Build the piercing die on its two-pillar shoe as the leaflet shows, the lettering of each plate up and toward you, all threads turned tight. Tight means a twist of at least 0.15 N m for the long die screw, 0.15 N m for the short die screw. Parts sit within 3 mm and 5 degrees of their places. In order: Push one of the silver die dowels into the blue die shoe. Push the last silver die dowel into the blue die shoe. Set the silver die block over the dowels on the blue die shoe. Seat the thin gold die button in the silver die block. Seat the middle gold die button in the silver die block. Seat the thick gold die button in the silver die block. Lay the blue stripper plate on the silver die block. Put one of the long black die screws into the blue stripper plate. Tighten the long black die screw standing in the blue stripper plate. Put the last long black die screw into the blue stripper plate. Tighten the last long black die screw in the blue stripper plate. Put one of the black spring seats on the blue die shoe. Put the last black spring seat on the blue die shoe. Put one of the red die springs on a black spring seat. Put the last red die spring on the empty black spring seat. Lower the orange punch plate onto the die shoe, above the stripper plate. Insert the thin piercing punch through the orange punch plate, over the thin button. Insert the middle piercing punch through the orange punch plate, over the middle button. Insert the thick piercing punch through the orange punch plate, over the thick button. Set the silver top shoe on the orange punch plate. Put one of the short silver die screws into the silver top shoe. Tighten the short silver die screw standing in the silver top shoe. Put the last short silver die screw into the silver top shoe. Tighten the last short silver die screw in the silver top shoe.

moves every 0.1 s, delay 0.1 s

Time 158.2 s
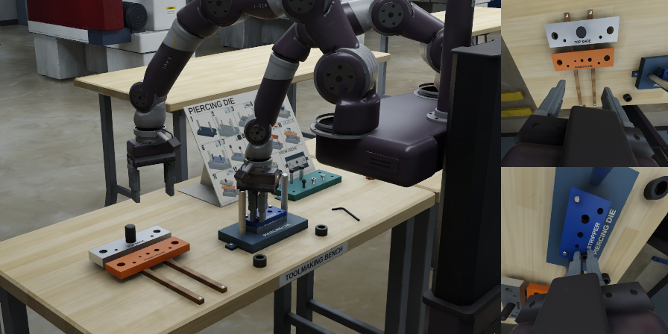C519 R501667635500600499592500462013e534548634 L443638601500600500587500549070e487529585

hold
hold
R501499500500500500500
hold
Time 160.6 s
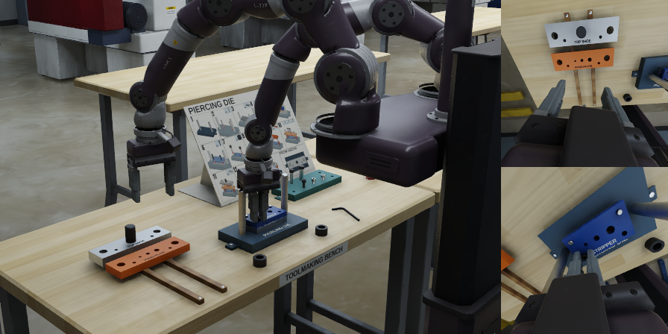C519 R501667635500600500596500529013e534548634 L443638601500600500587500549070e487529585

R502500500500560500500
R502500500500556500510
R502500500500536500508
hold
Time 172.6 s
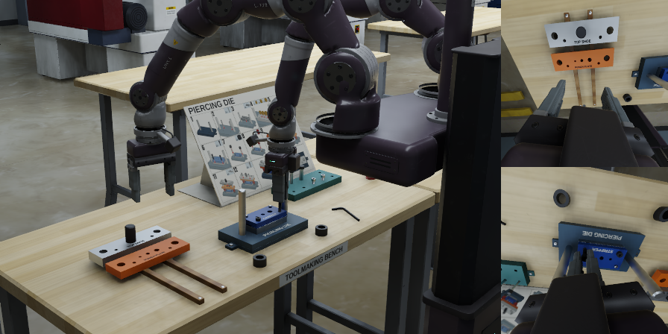C519 R515659649499600501457500410012e540537644 L443638601500600500587500549070e487529584

R501511500
R502512500
R502509500
R502506500
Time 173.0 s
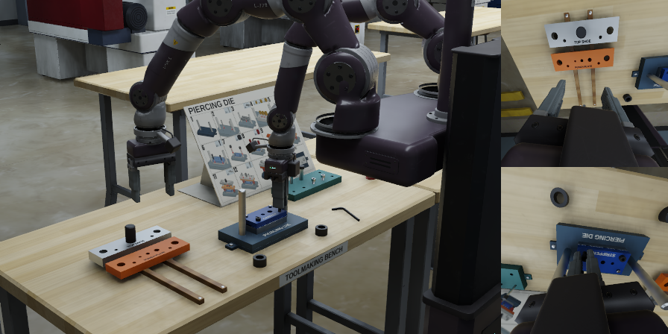C519 R515664649500600501457500410012e539541645 L443638601500600500587500549070e487529585

R501502500500500500500
hold
hold
R501502500499525500500
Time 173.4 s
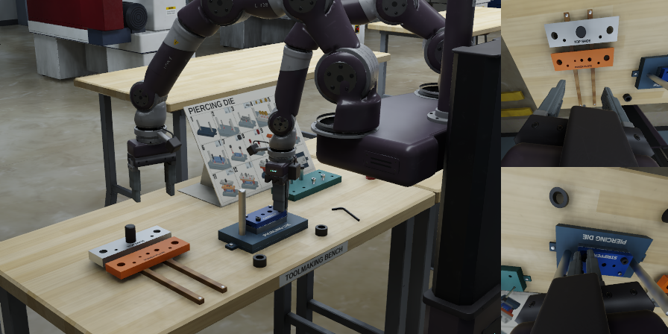C519 R515665649499600501457501410012e539543645 L443638601500600500587500549070e487529585

R501502500499549500500
R501502500499559500500
R501502500500560500500
R501502501500560500500
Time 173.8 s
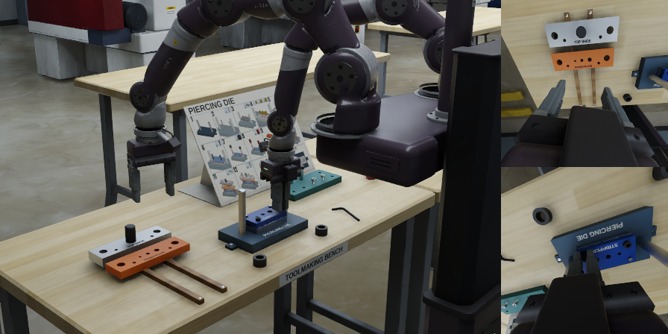C519 R515665649499600500415500447012e539543645 L443638601500600500587500549070e487529585

R502502501500560500500
R502502501500560500500
R502502501500560500500
R503502501500560500500
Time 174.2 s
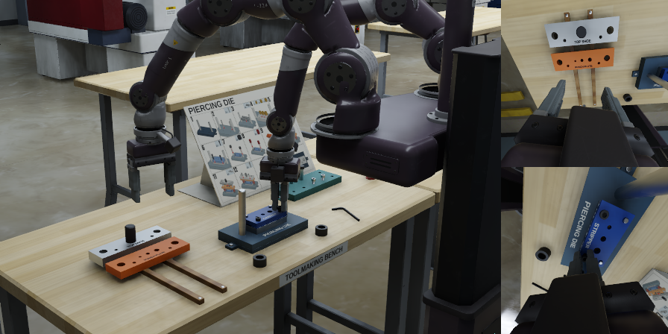C519 R515665649500600500405500533012e539543645 L443638601500600500587500549070e487529585

R503502500500560500500
R503502500500560500500
R504502500500560500500
R504502500500560500500
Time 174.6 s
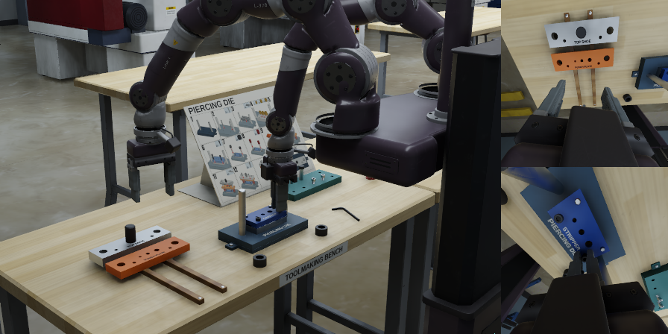C519 R514665649500600500465500594012e539543645 L443638601500600500587500549070e487529585

R504502499499560500500
R504502499499560500500
R504502499499560499500
R504502498500560499500
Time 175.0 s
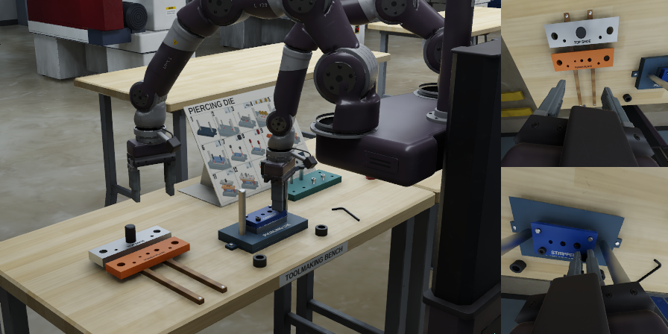C519 R514665650499600500551500586012e539543645 L443638601500600500587500549070e487529585

R504502498500560500500
R503502498499560500500
R503502497499560500500
R503502497499560500500
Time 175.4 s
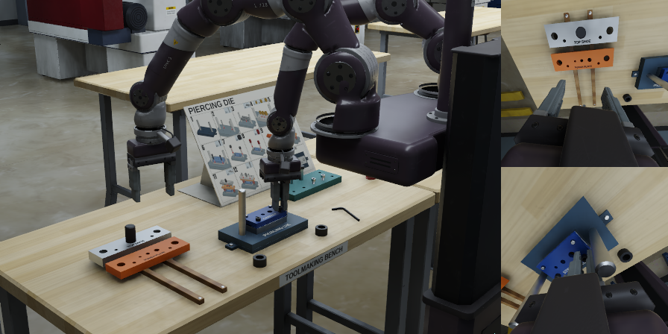C519 R515666650500600501599500515012e539543645 L443638601500600500587500549070e487529584

R502502497499560500500
R502502497499560500500
R501502498500560500500
R501502498500560500500
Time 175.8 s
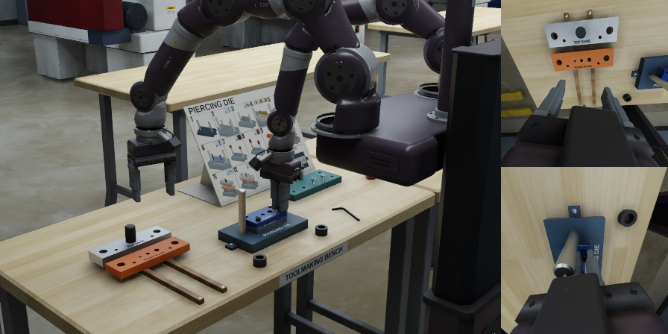C519 R515666650500600500574500433012e539543645 L443638601500600500587500549070e487529584

R501502498500556500510
R501502498499536500508
hold
R501499500500502501500
